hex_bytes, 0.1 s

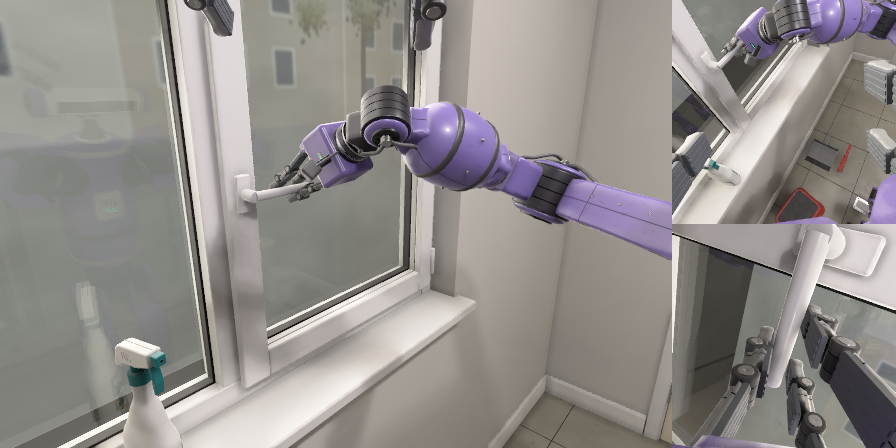R -82 157 757, -62 52 59, -42 -85 32, 18. L -11 -57 328, 14 55 83, 99 -4 -14, 128. Camera 1527, -1 29 96, 100 2 0

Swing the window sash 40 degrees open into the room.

7FE7C87D280B84783AFF3800800800800800800000
